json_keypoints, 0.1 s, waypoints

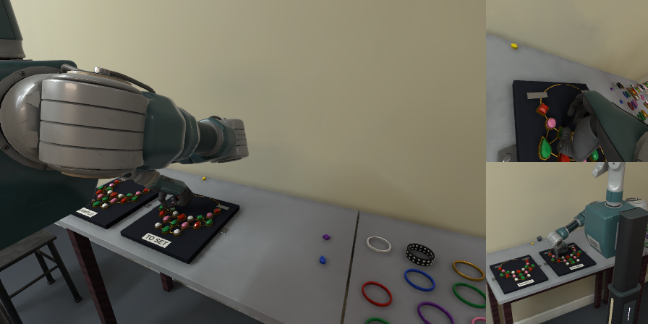R 423 94 25, 4 -5 -100, 70 -71 6, 13, tips 16 28 103, 17 68 108, 7 43 74, -10 40 66, -21 39 60. Base. Camera -107 -435 491, 82 43 -39, 45 -89 -3
{"arm": {"points": [417.9, 99.0, 144.8, 411.7, 105.2, 24.0, 434.7, 82.0, 26.1], "thumb": [16.0, 27.8, 102.8], "index": [17.3, 67.7, 107.6], "middle": [6.7, 43.3, 73.8], "ring": [-9.8, 40.0, 65.8], "little": [-21.4, 39.3, 59.6]}, "base": [0.0, 0.0, 0.000]}

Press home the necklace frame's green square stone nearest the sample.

{"arm": {"points": [418.8, 96.4, 136.4, 410.4, 103.7, 15.5, 436.8, 77.0, 17.9], "thumb": [18.0, 21.9, 108.9], "index": [17.3, 69.2, 107.6], "middle": [6.7, 44.1, 73.0], "ring": [-9.9, 40.0, 65.3], "little": [-20.8, 39.4, 59.2]}, "base": [0.0, -0.1, -0.001]}
